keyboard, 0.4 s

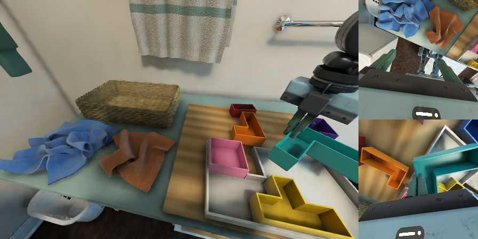R 287 215 217, -1 100 0, 55 0 -83, 2. L -264 41 157, 0 100 0, 100 0 0, 110. Base. Camera 328, 0 63 78, 100 0 0

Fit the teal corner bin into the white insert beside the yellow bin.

R> d27 s8 e16 x2
